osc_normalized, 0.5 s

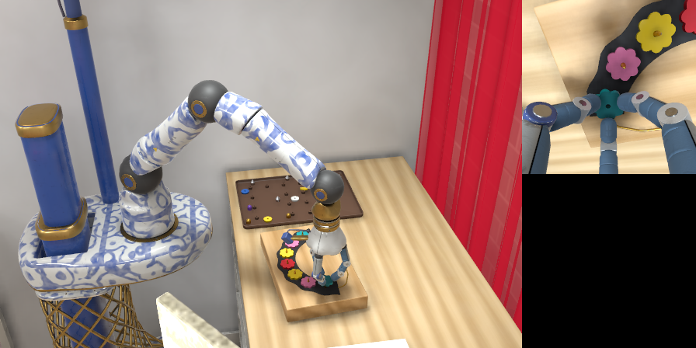R 493 -296 924, 1 0 -100, 61 79 1, 21, tips 0 -18 146, 16 9 147, -17 9 147. Base. Camera 245 -1366 1871, 8 85 -52, 99 -12 -4

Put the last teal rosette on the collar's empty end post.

[0.003, -0.002, -0.116, 0.000, 0.000, 0.000, 0.91, 0.000, 0.000, 0.000, 0.000, 0.000, 0.000, 0.000, 0.000, 0.000, 0.000, 0.000, 0.000]
